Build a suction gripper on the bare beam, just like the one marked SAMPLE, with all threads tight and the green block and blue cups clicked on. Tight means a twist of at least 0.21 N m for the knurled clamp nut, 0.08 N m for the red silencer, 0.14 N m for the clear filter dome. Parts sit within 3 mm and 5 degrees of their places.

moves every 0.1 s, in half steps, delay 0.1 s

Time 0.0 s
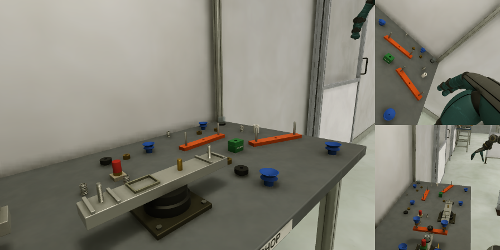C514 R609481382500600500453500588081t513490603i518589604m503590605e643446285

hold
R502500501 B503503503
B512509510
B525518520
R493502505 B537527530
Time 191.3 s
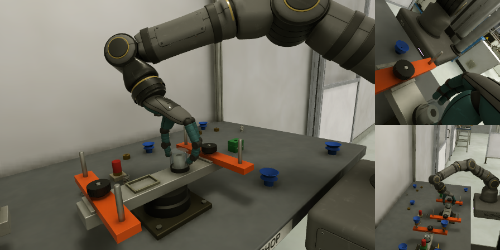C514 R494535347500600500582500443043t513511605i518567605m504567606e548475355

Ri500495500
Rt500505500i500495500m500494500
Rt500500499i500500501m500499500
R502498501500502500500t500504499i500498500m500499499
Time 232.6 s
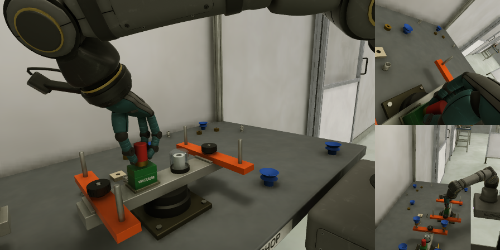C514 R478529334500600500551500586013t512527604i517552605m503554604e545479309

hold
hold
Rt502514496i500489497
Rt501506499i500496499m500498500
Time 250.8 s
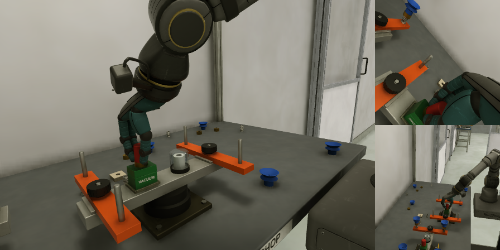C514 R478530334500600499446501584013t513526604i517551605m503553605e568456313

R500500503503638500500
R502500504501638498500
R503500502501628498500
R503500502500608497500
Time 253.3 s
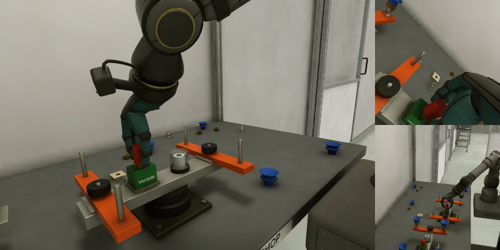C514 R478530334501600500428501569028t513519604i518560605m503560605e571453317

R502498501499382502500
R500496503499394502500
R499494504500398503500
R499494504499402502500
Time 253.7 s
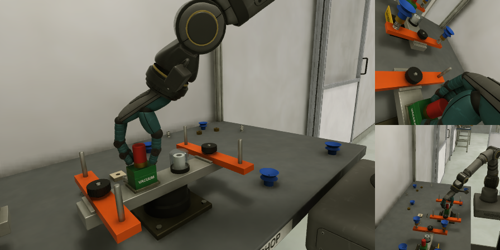C514 R479530334502600501401502513028t513519604i518560605m503560605e575450329

R499494504498396503500
R498496503496384502500
R498496503496370502500e446528552
R496496502496362502500
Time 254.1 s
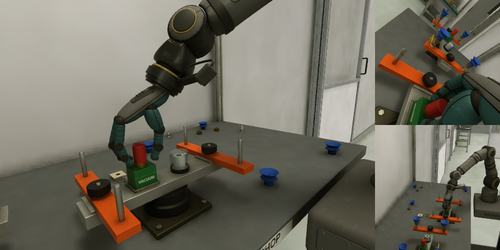C514 R479530334502600502411503454028t513519604i518560605m503560605e571452337

R499496502495366503500
R499496502496388502500
R502498504496418502500
R500498503497454500500
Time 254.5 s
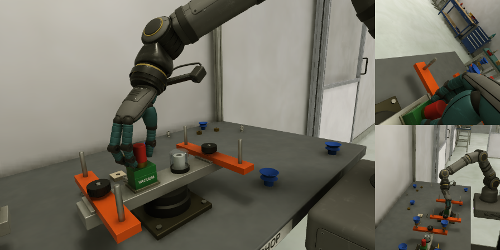C514 R478530334500600501459501409028t513519604i518560605m503560605e560459344

hold
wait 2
Rt500501501i500498500m500499500
Rt500504501i500494500m500495500
hold
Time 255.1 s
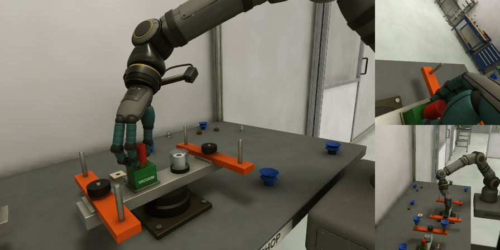C514 R478530334500600500467500406027t513519604i517559606m503559605e558461345

Rt500505500i500494500m500495500
Rt500506500i500496500m500495500
Rt500504499i500497499m500499500
R502498501500504500500t501509497i500494498m500499499
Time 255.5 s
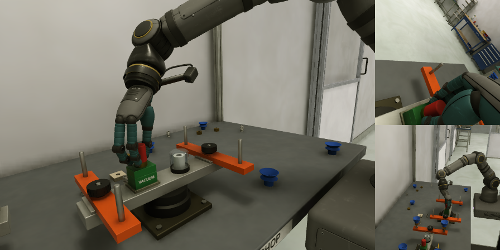C514 R478530334500600500467500406017t513524605i518554606m503553605e558461345

R502498501500514500500t501513496i500491497m500498499
R502498501500550500500m500498499
R502498501500588500500t501513496i499489496m500496499
R502500501500620500500t502513496i499488496
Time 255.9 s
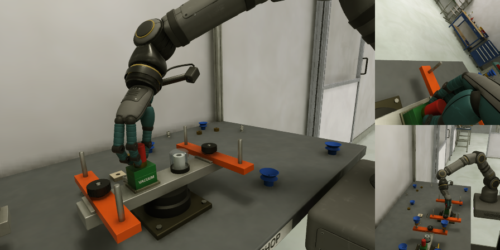C514 R478530334500600500454500411014t512526604i518553606m503553605e562458343

R503500502500630500500t503515495i499487495m500495498
R503500502500626500500t504517494i499486495
R503500502500616500500t504518494
R502500501502608501500
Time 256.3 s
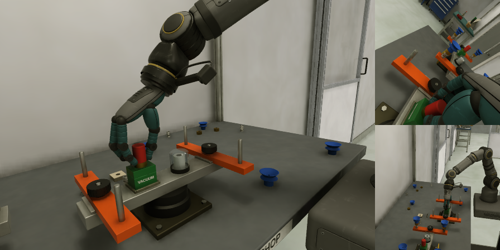C514 R479530334501600500408501462013t512526604i518552605m503552604e573451336

R502500501502602501500
R500502500502598501500
R499502502500604500500
R500502503502614501500e482516420
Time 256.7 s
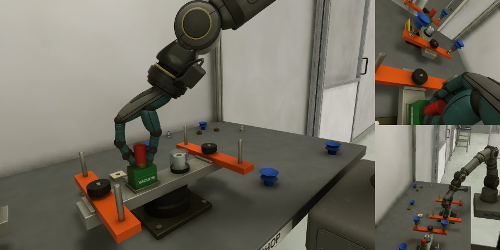C514 R479530334501600499402501518013t512526604i518552605m503552604e575450327

R499502504503624500500
R500502503504632501500
R500500503506628499500
R502500504506620499500
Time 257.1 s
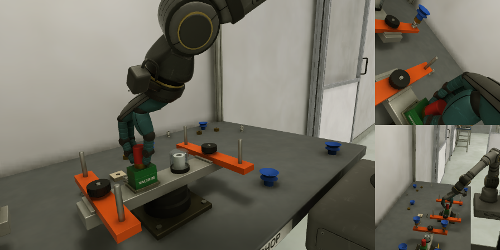C514 R478530334500600498435502576013t512526604i518552605m503552604e569455314

R502500501503604500500
R503502502503588500500t505518494
R503502502501572498500
R502502501501558498500
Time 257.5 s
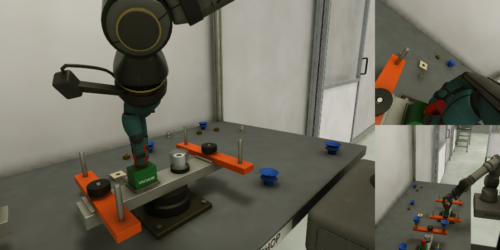C514 R478530334499600499486500599013t512526604i518552605m503552604e560464307

R502502501500546497500
R502500501501538498500
R503500502498532499500
R503502502500528500500
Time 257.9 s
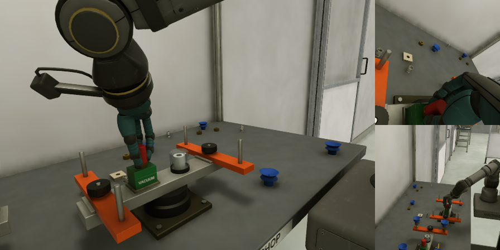C514 R478530334500600500513500599013t511526604i518552605m503552604e555469306

R503502502498522499500t507518493
hold
hold
Rt509518494
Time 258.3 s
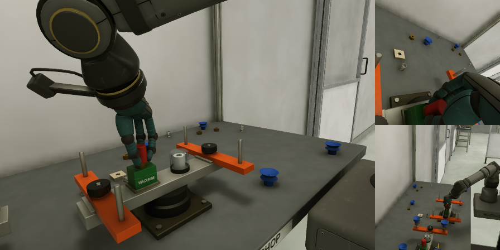C514 R478530334500600499524501597013t510526604i518552605m503552604e552471306

hold
hold
R502500501500492500500t504509498i499493498m500498499
R502498501500482500500t499500500i500499500m500501500
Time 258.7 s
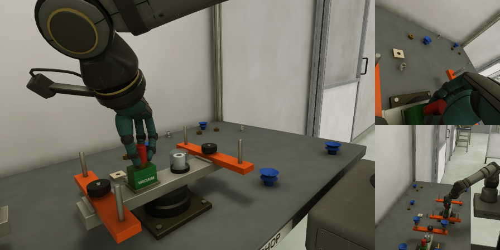C514 R478530334500600499524501597013t511526604i519552605m503552604e553471306

R502496501500478500500t500499500i500501500
R503496502501478498500t500499500i500502500m500502500
R502496501500484500500t500499500i500502500m500502500
R502498501500488500500t500498500i500503500m500503500
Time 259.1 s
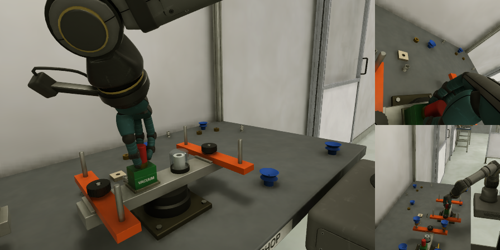C514 R478530334500600500513500599017t511524604i519554605m503554604e555468306

R502498501500486500500t501491500i500509500m500509501
R502498501500476500500t501486500i499514500m500514501
R502498501500456500500t502483500i499517500m500518501e534472499
R500498503500438500500t501486500i499513500m500514500
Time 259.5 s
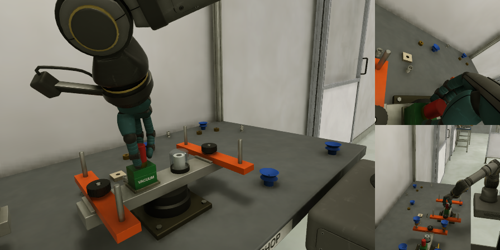C514 R478530334500600500504500600038t511514604i518565606m503564605e558466306

R500498503500422500500
R500498503500412500500
R502498501500408500500
R503498500500406500500i500501500m501500500
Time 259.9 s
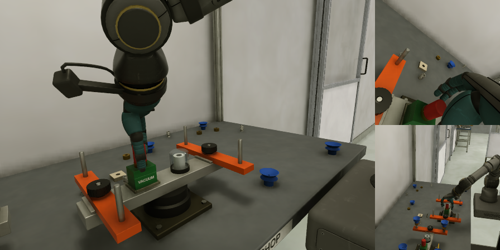C514 R478530334501600500462500592059t512503604i518575606m503575605e567458310

R503498500499406502500
R502498501499406502500t501500500
R500498503497406500500
R502498501498406499500
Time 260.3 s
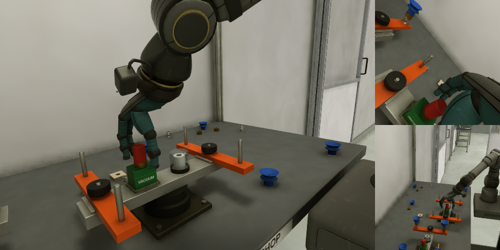C514 R479530334501600500420500560060t512503604i518576606m504575605e574452320

R502498501500406500500
R502496504499406502500
R501496506499406502500
R501496506499406502500
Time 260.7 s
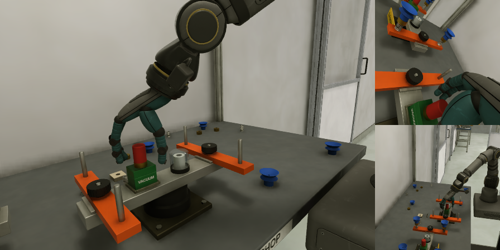C514 R479530334501600501401501512060t513503604i518576606m504575605e576450330

R499496502499408502500
R498496499496412502500
R498496499496424502500
R500498500494438501500
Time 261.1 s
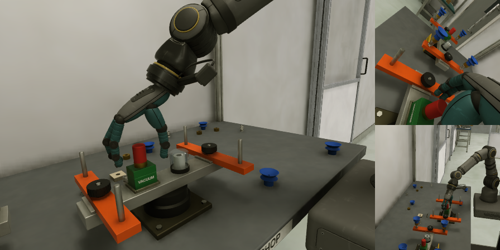C514 R479530334501600502407501462060t513503604i518576606m504575605e572451337

R502498501497454500500
R500498503497468500500
R502498501500480500500
hold
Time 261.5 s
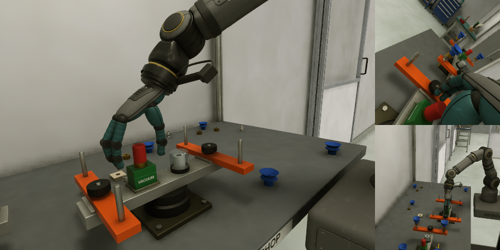C514 R479529334500600500420500439060t513503604i518576606m504575605e569453339

hold
hold
hold
R499512502498502499500t500506500i500496500m500494500
R499524502t500512500i500490500m500489500
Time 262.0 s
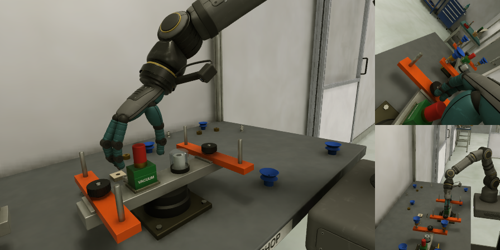C514 R479529334500600501422500437060t513503604i518576606m504575605e569453340

R499532502t500512500i500489500m500488500
R502530501t500511500i500489500m500489500
R502522501t500503500i500495500m500495500
R502514501t500499500i500499500m499500500
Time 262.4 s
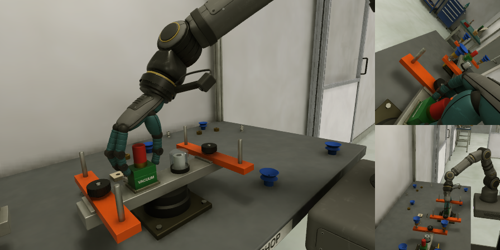C514 R478534334500600500421500438037t513514605i518564606m504563606e567454340

Rt500506499i500496499m500498499
Rt501514497i500491498m500495498
Rt501519496i500488497m500493498
hold
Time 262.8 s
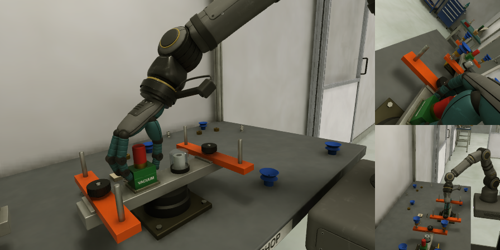C514 R478535333501600500422500438035t513515604i517562605m503563605e566454340

Rt501519496i499487497m500492498
hold
hold
R502496504500498500500
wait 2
R502500501
R502502501
R502506501
R500510503
